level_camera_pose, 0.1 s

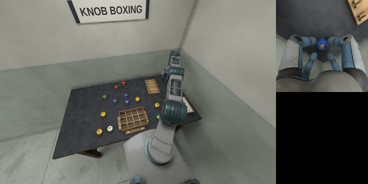R 325 679 788, 2 100 7, -24 -7 97, 54, tips 0 -36 158, 36 0 158, 0 37 158, -36 0 158. Base. Camera 741, 0 77 64, 100 0 0
R581670447502600507476493597054t500500500i500500500m500500500r500500500 B500500500

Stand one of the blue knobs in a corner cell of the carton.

R581674448503600508476493597050t500503500i497500500m500497500r503500500
